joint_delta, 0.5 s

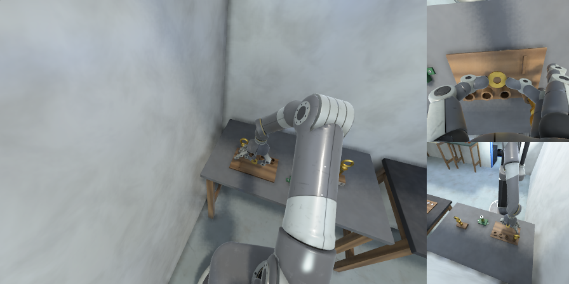R joints 11 50 16 92 -31 46 -67, 658 9 87, 1 0 -100, 36 93 1, 32, tips 0 -30 158, 30 107 171, 0 25 160, -30 104 172. Torso joints 837. Base. Camera 19 167 906, 68 9 -73, 13 -99 0

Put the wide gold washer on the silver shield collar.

R599425479539540539497485t500504499i500492504m500495498r500491505 B500500500
